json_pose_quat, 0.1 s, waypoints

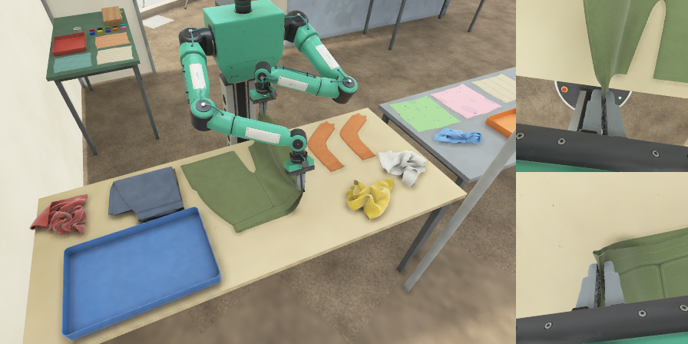R 713 -1 901, 31 -1 -95, 0 -100 0, 7. L 299 -5 1000, -1 0 -100, -1 -100 0, 3. Base. Camera 1461 -454 1870, -66 23 -72, 35 93 -2
{"right": {"position": [0.713, -0.001, 0.901], "rotation": [0.002, 0.988, -0.001, 0.156], "gripper": 0.007}, "left": {"position": [0.299, -0.005, 1.000], "rotation": [0.001, -1.000, 0.004, 0.003], "gripper": 0.003}, "base": [0.000, 0.000, 0.000]}

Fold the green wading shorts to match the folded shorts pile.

{"right": {"position": [0.713, -0.002, 0.901], "rotation": [0.002, 0.988, -0.005, 0.156], "gripper": 0.008}, "left": {"position": [0.300, -0.005, 1.000], "rotation": [-0.003, -1.000, 0.001, 0.002], "gripper": 0.000}, "base": [-0.001, -0.001, 0.000]}
